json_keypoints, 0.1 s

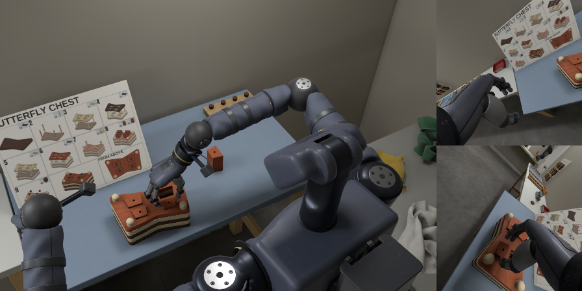R 459 127 110, 2 0 -100, 20 98 0, 45, tips 15 15 125, 24 74 126, 6 76 125, -10 43 56, -22 42 51. L 420 450 252, 0 0 -100, -100 -10 0, 50, tips 15 -14 124, 23 -79 126, 6 -80 125, -10 -41 66, -21 -39 59. Base. Camera -297 500 1147, 57 -42 -71, -58 -81 1
{"right": {"points": [456.2, 127.8, 229.8, 452.2, 95.6, 109.8, 465.1, 159.2, 109.8], "thumb": [15.1, 14.9, 124.5], "index": [23.6, 73.7, 125.6], "middle": [6.3, 76.0, 125.5], "ring": [-10.1, 43.1, 55.9], "little": [-22.1, 41.8, 50.7]}, "left": {"points": [420.6, 450.1, 372.0, 385.6, 446.6, 252.0, 455.2, 453.5, 251.9], "thumb": [15.0, -14.4, 124.3], "index": [23.4, -79.0, 125.5], "middle": [5.9, -79.7, 125.0], "ring": [-10.1, -40.7, 65.9], "little": [-21.2, -39.5, 59.1]}, "base": [0.0, 0.0, 0.000]}

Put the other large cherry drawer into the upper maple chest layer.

{"right": {"points": [459.3, 127.7, 245.0, 452.0, 92.6, 125.2, 466.1, 162.1, 124.9], "thumb": [15.2, 13.2, 124.5], "index": [23.5, 79.3, 125.6], "middle": [6.3, 79.5, 125.5], "ring": [-10.1, 40.8, 61.7], "little": [-21.5, 40.0, 55.6]}, "left": {"points": [420.3, 450.0, 372.1, 385.5, 446.6, 252.1, 455.0, 453.4, 252.0], "thumb": [14.9, -14.7, 124.3], "index": [23.4, -79.2, 125.5], "middle": [5.9, -79.8, 124.9], "ring": [-10.2, -40.7, 65.9], "little": [-20.9, -39.7, 59.2]}}
